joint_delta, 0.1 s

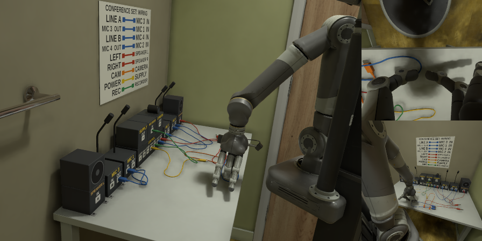R joints 10 -4 58 142 -5 44 -91, 265 240 32, 2 3 -100, -54 84 2, 14, tips 0 -20 158, 30 125 157, 0 18 160, -30 125 156. Torso joints 563. Camera -430 1059 574, 74 -60 -30, -61 -79 7

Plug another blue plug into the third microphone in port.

R504540515512458454569499t500500500i500499500m500500500r500500500
